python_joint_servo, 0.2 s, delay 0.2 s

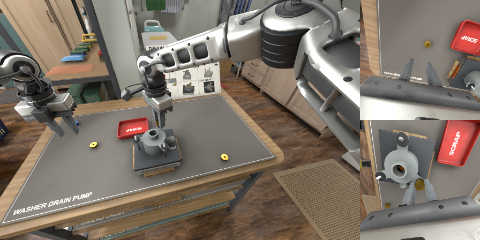R joints 109 4 -121 72 -62 69 120, 500 -8 127, 0 0 -100, 89 45 0, 23. L joints 99 52 -100 90 -85 86 -138, 489 286 142, 0 0 -100, 8 -100 0, 33. Torso joints 367. Base. Camera 123 -15 467, 73 -13 -67, -18 -98 0
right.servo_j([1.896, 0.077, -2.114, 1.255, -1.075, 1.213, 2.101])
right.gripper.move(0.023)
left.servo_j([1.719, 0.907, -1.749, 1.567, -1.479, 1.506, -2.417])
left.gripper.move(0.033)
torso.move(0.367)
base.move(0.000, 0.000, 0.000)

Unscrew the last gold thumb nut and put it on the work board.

right.servo_j([1.831, 0.112, -2.006, 1.252, -1.183, 1.281, 1.229])
right.gripper.move(0.000)
